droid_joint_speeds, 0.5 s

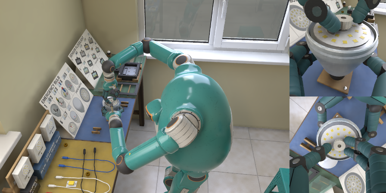R joints 75 66 -65 107 -94 88 -168, 446 -235 149, 2 -1 -100, 70 71 0, 22, tips 0 -20 145, 12 20 147, -12 19 147. L joints 53 15 -65 82 -140 13 -83, 450 -231 84, 33 -91 -27, -94 -35 0, 70, tips 0 47 145, 12 -41 146, -12 -38 147. Torso joints 483. Base. Camera 25 1084 1244, 13 -77 -62, -99 -15 -2

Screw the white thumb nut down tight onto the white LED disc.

[0.00, 0.00, 0.00, 0.00, 0.00, 0.00, 0.06, 1.00, 0.000, 0.011, 0.001, 0.000, -0.008, 0.000, 0.000, -0.016, -0.001, 0.00, 0.00, 0.00, 0.00, 0.00, 0.00, 0.00, 0.56, 0.000, 0.000, 0.000, 0.000, 0.000, 0.000, 0.000, 0.000, 0.000, 0.000, 0.000, 0.000, 0.000]
